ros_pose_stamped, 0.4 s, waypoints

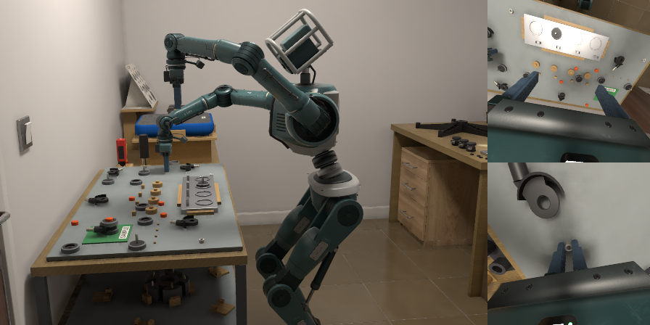R 580 -310 30, 0 0 -100, 0 100 0, 13. L 504 89 367, 0 0 -100, 0 100 0, 110. Base. Camera 448 1873 585, -9 -97 -24, -99 10 -2
right_pose: {position: {x: 0.5803, y: -0.3095, z: 0.0295}, orientation: {x: 0.000, y: 1.000, z: -0.001, w: 0.002}}
right_gripper: {position: 0.0135}
left_pose: {position: {x: 0.5041, y: 0.0892, z: 0.3670}, orientation: {x: 0.000, y: 1.000, z: 0.000, w: 0.000}}
left_gripper: {position: 0.1100}
base: {forward: 0.0000, left: 0.0000, turn_left: 0.000}

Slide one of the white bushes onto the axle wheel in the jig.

right_pose: {position: {x: 0.5686, y: -0.2862, z: 0.0667}, orientation: {x: 0.000, y: 1.000, z: -0.001, w: 0.002}}
right_gripper: {position: 0.0003}
